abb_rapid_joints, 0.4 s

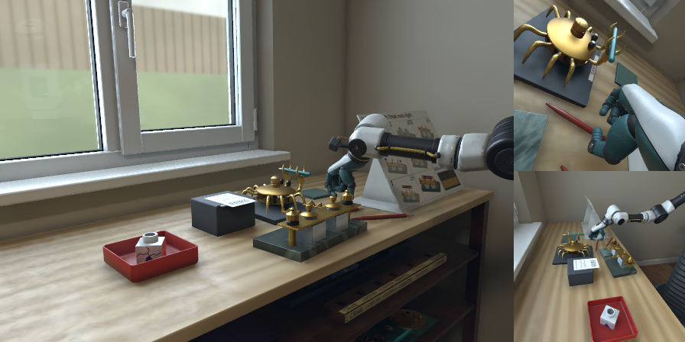R joints 32 33 62 10 -62 32, 547 -572 37, 0 0 -100, 73 -68 -1, 11, tips 17 29 106, 18 65 107, 6 44 74, -10 40 66, -21 39 60. Torso joints 318. Base. Camera 383 517 317, 34 -92 -18, -94 -34 -2
MoveAbsJ [32.2,32.8,61.7,9.7,-62.2,31.9], vmax, fine, tool0;
g_MoveTo 10.7;
Set_thumb [17.1,28.8,106.5];
Set_index [17.7,65.1,107.2];
Set_middle [6.1,43.8,74.3];
Set_ring [-9.9,40.0,66.3];
Set_little [-21.4,39.2,59.7];
Set_torso [318.3];
Set_base [0.0,0.0,0.0];

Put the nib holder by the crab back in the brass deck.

MoveAbsJ [31.3,31.3,57.9,8.4,-57.6,32.3], vmax, fine, tool0;
g_MoveTo 11.2;
Set_thumb [17.1,28.2,106.2];
Set_index [17.7,65.0,107.1];
Set_middle [6.1,43.9,74.4];
Set_ring [-9.9,40.0,66.6];
Set_little [-21.5,39.2,59.0];
Set_base [0.0,-0.1,0.0];
